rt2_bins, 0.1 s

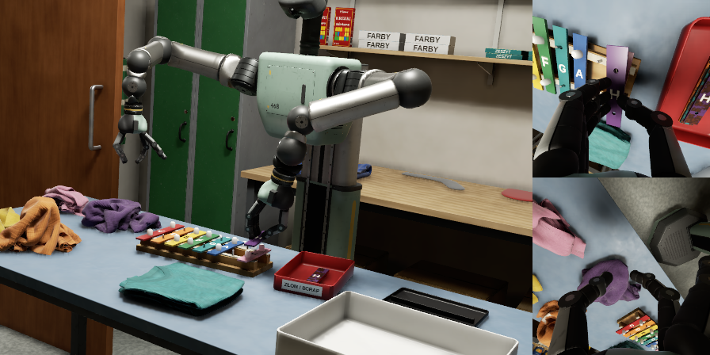R 448 -381 986, 0 0 -100, -90 43 0, 24, tips 0 -22 145, 23 102 129, 0 20 147, -23 102 129. L 500 267 902, 9 -23 -97, -38 89 -24, 9, tips 0 3 141, 23 -23 150, 0 -23 150, -23 -23 150. Base. Camera 1764 1395 1380, -73 -66 -19, -68 73 8

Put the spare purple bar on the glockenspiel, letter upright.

0 128 128 128 128 128 128 206 128 128 128 128 128 128 128 128 128 128 128 128 132 118 126 127 127 121 255 128 128 128 128 128 128 128 128 128 128 128 128 128 128 128
